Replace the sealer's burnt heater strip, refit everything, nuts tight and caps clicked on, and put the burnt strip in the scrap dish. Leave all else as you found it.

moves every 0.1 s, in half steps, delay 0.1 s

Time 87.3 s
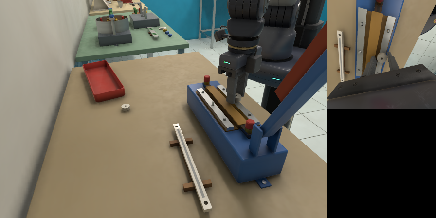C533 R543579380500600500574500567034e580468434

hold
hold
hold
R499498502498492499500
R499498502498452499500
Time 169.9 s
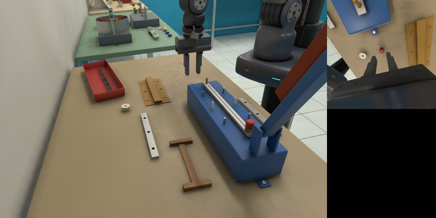C533 R521589437500600500402500478030e568463458

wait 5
R500500500
hold
hold
hold
R500524500
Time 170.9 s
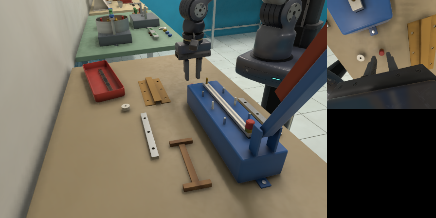C533 R521590437500600500402500478030e568464458

R500546500
R500552500
R499542502
R501524503
hold
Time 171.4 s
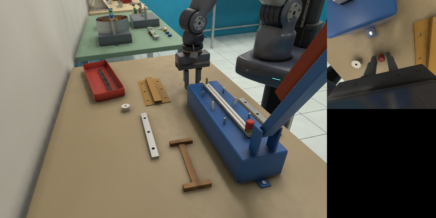C533 R521601437500600500402500478030e560469454

hold
hold
R500500500500500500470
hold
hold
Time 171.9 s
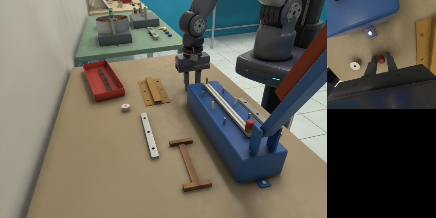C533 R521601437500600500402500478019e560469454

hold
hold
hold
R502492501
R502462501
R500426500
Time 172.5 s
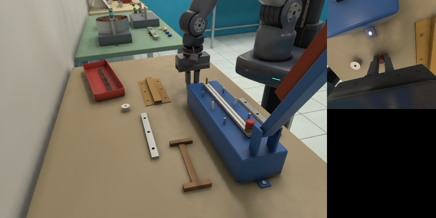C533 R521595437500600500402500478017e562467455

R501404496
R505400485
R512408460
R519426435
R527456414
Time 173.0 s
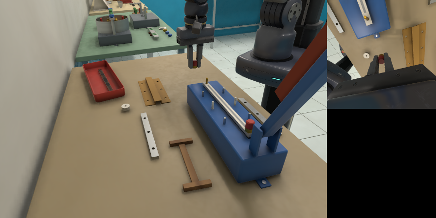C533 R523573428500600501402500478017e579459460

R527482406
R525504413
R520514433
R512512462
hold
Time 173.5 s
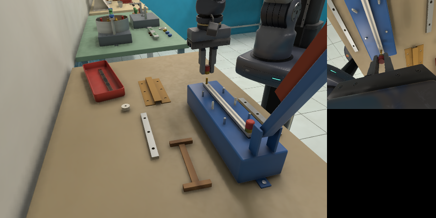C533 R529573408500600501402500478017e579461451

hold
hold
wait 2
R499506502
R500512500
R502516501
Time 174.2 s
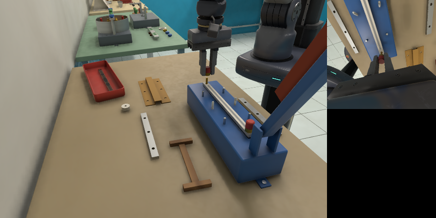C533 R529574408500600500402500478017e578461450

R501516503
R499510502
hold
hold
hold
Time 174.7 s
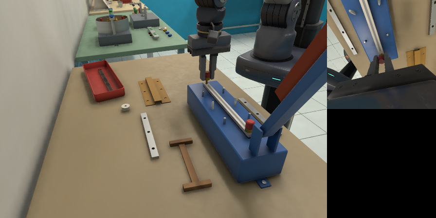C533 R529577408500600500402500478017e577462449

R501506503
R501514503
R500520500
R500522500
R501520503
R501524503
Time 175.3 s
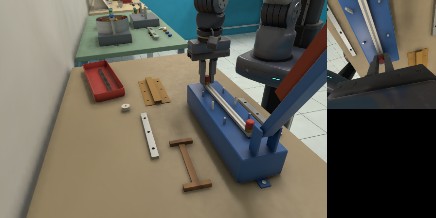C533 R529580408500600500402500478017e575463448

R501524503
hold
hold
hold
R501506503
R501498503
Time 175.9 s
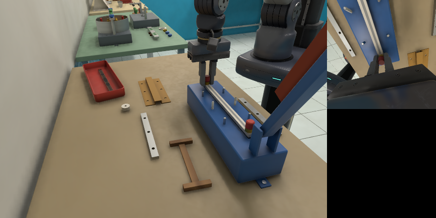C533 R529581408499600500402499478017e575464448

R501496503
hold
hold
R500498500
R500498500500500500510
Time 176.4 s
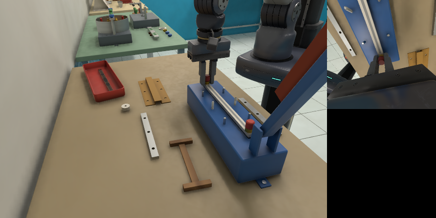C533 R529581408500600500402500478017e575463448

R502498501500500500507
hold
R499500502
R499498502
R499486502
R502476501
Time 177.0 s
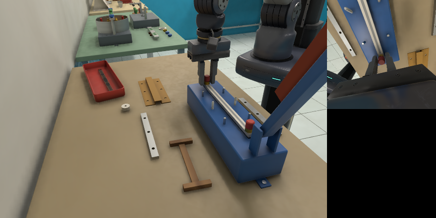C533 R529580408500600501402500478024e575463448

R501482503
hold
hold
R500500500
R500500500498500499476
hold
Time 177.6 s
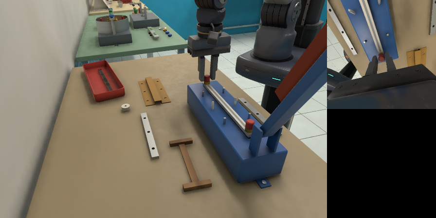C533 R529577408500600500402500478023e576462449

hold
hold
R501498503
R501492503
R499488502
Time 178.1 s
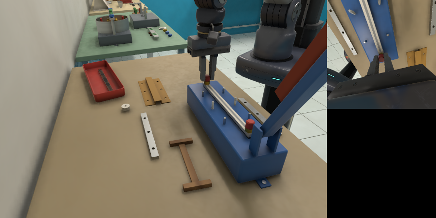C533 R529577408500600500402500478017e577462450

R499496502
R500510500
R502516501
R501518503
R501522503
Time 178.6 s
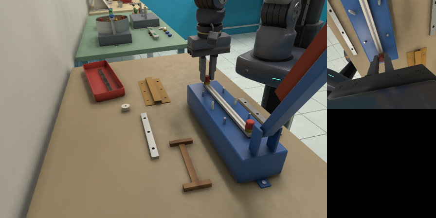C533 R529578408500600499402500478017e576462449

R501528503
R501530503
hold
hold
hold
R501510503
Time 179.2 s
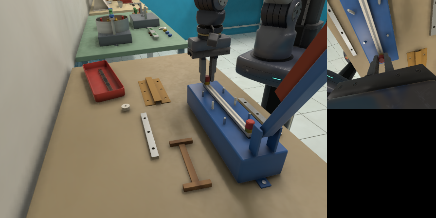C533 R529579408500600499402500478017e576463449

R501498503
R501496503
hold
hold
R501496503502500501517
hold
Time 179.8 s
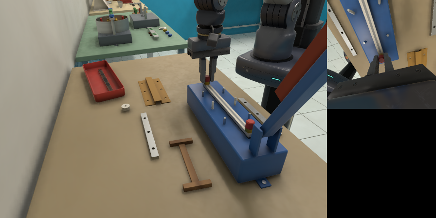C533 R529579408500600500402500478017e576463449

R499496502500500500500
hold
hold
hold
R502488501
R502466501
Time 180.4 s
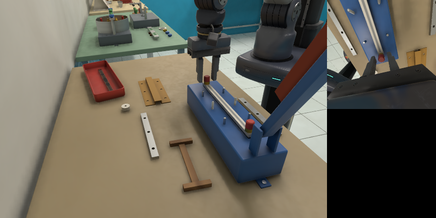C533 R529577408500600500402500478034e577462449

R476462519
R429478551
R401494569
R406500566
R415500561
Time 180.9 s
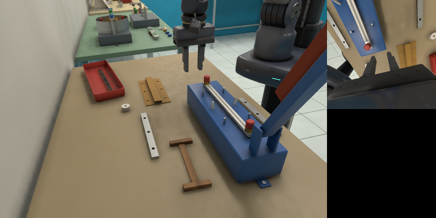C533 R511572420500600500402500478034e570463455

R417500560
R418506558
R418518558
R429538551
R445564540
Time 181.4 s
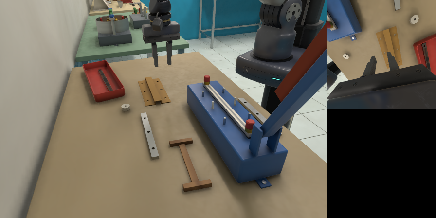C533 R491575435500600500402500478034e556470459

R466576524
R485574512
R497554503
R502524501
R502502501
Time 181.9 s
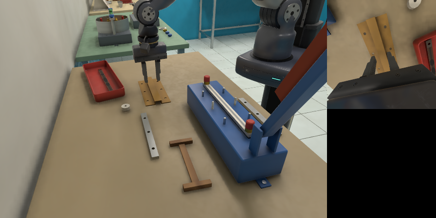C533 R485592439500600500402500478034e546478458

hold
hold
R500516500
R500532500
R502536501
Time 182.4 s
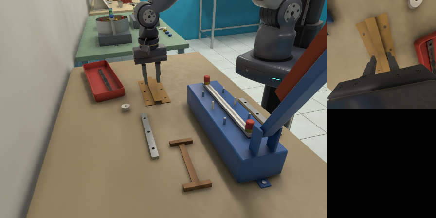C533 R485595439500600500402500478034e545480457

R501528503
R501516503
hold
hold
R502498501500500500487
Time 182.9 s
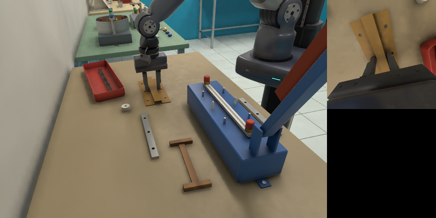C533 R485600439500600500402500478034e543482457

hold
hold
R500498500
R500492500
R502464501500500500495
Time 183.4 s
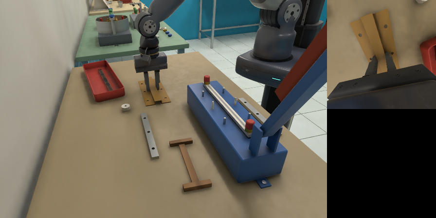C533 R485600439500600500402500478025e543482457

R502432501
R505410498
R509404493
R523410476
R538422458
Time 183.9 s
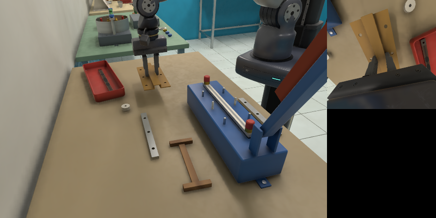C533 R486580438500600500402500479025e554472459

R553448442
R560474432
R565488426
R566496424
R566498424
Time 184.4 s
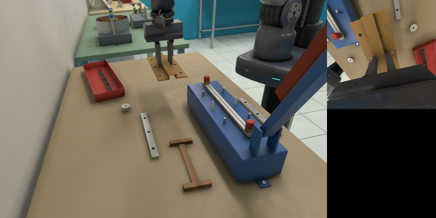C533 R503570418500600501402500478025e565466452

R567500426
R567500426
R565498426
R565498426
R565498426
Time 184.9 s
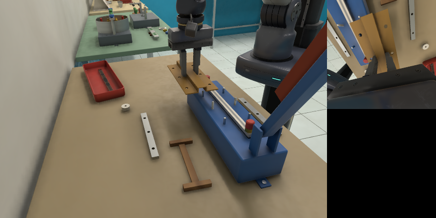C533 R520570396500600500402500478025e573466444

R565498426
R564500429
R549516445
R532528465
R516520485
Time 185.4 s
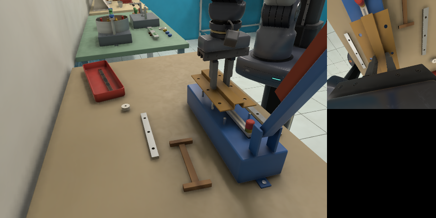C533 R534573380500600501402500478025e577468435

hold
R501498503
R499498502
hold
R499504502
R501512503
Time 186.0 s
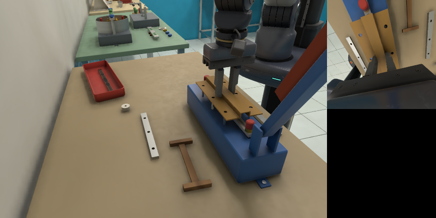C533 R535575378500600500402500478025e577469435

R501514503
R501512503
R499512502
R499510502
R499506502
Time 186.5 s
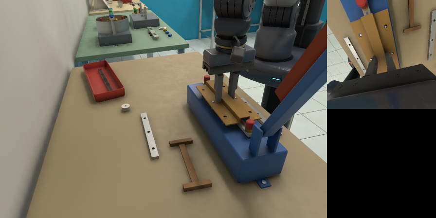C533 R535579378500600500402500478025e576470433

hold
hold
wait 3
R501496503
hold
hold
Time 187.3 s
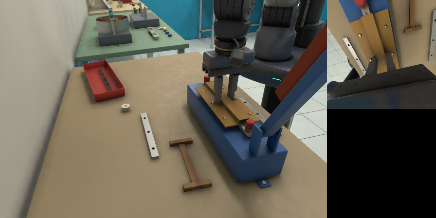C533 R535579378500600500402500478025e576470433

hold
R501506503
R501514503
R499516502
R499512502
R501506503
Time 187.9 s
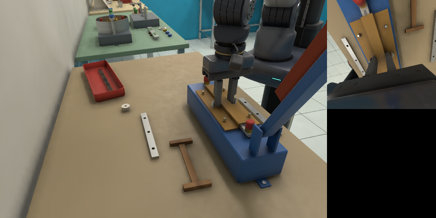C533 R535582378500600500402500478025e575471432

R501502503
hold
hold
R501500503500500500510
R499500502500500500507
hold
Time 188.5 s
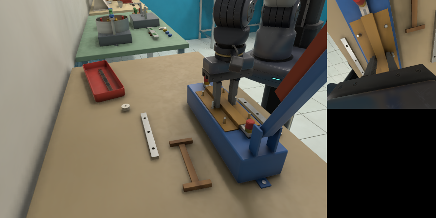C533 R535583378500600500402500478032e575471432

hold
R501480503
R501448503
R475438499
R429458496
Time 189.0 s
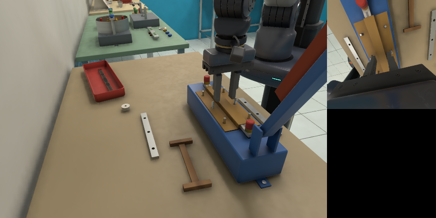C533 R531573378500600500402500478032e576469434

R398482493
R392494493
R394498494
R396500493
R398508493
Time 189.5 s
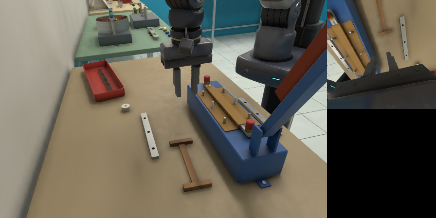C533 R504572376500600500402500478032e560480430

R400520494
R415542495
R436568496
R463580497
R484576498
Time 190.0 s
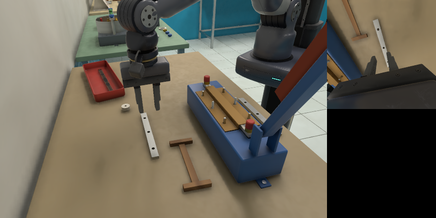C533 R484586375501600501402501479032e546499426

R496554501
R501524503
hold
hold
hold
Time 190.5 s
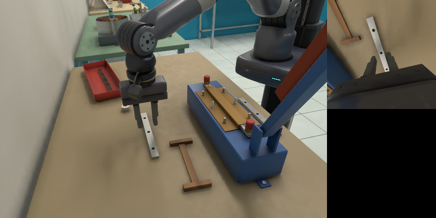C533 R483594375500600500402500478032e544503425

R500514500
R500528500
R502530501
R501524503
R501514503
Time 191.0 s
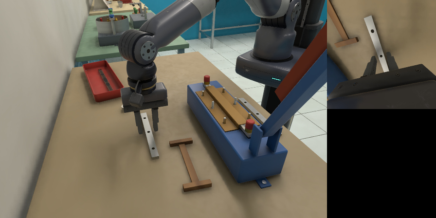C533 R484600375500600500402500478032e543506424

hold
hold
R502498501500500500468
hold
hold
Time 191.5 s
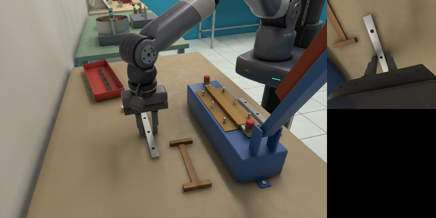C533 R484601375500600500402500478018e543506423

R499498502
R499492502
R501466503
R502434501
R504410501
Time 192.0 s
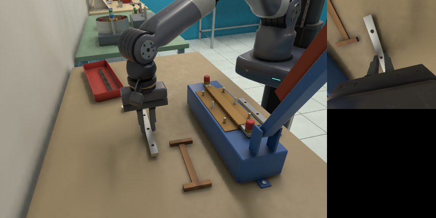C533 R484594375500600500402500478018e544503424

R510404501
R530410504
R551422506
R575444505
R589468506
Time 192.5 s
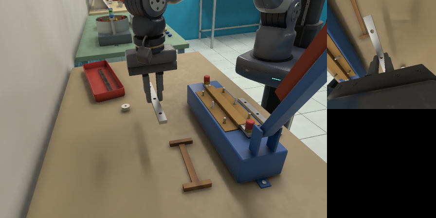C533 R494572375500600500402500479018e555486429

R595486507
R599494508
R599498508
R595502508
R574514507
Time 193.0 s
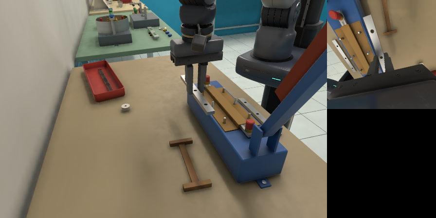C533 R521571376499600500402500478018e570473433

R549526505
R525520502
hold
hold
hold
R499506502
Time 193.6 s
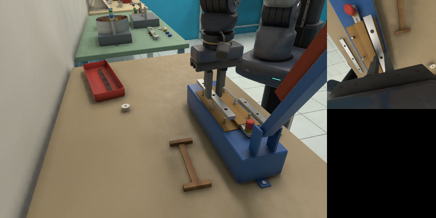C533 R527575377500600500402500478018e573471433

R499512502
R499514502
R499510502
R499510502
R501510503
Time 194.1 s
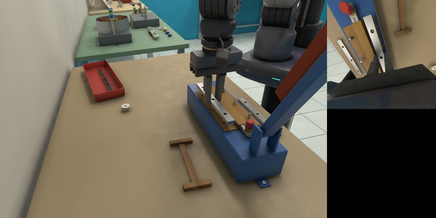C533 R527578377500600500402500478018e571473431

hold
hold
hold
R499504502
R497510501
R497512501
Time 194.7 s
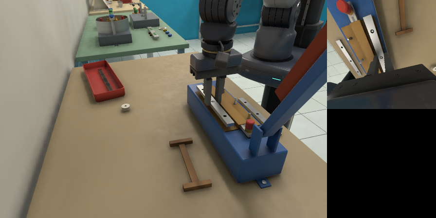C533 R527580377500600500402500478018e571474431

R497512501
hold
hold
R500500500497500501510
R500500500497500501503
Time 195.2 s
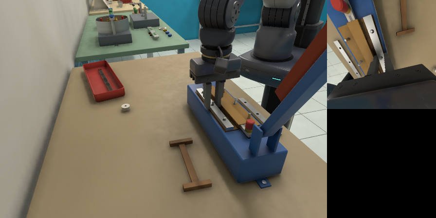C533 R527582377500600500402500478018e570474430

R499498502
R499488502
R499474502
R501460503
R509454505
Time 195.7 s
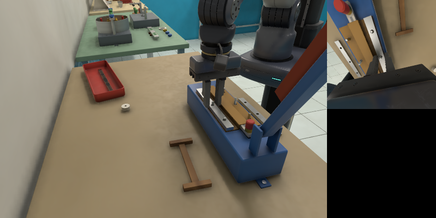C533 R527579376500600500402500478021e572472432

R545464518
R585478535
R602490541
R600498540
R595512536
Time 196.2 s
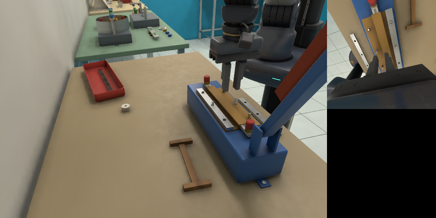C533 R548572384499600499402499478021e585463441

R590528534
R570556529
R548578521
R524580511
R509568503
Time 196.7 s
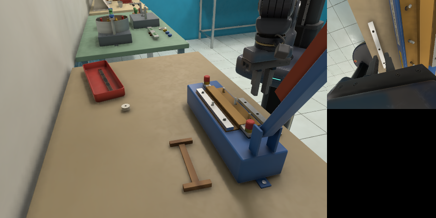C533 R564586390500600500402499478021e588464437

R501540503
R499512502500500500500
hold
hold
R499514502500500500511
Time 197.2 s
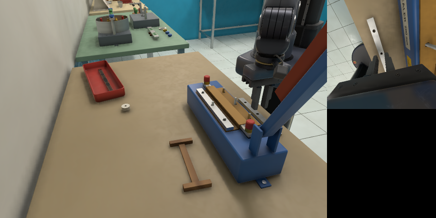C533 R565594390500600500402500478021e586466434

R499528502
R499532502
R499526502
R499514502
hold
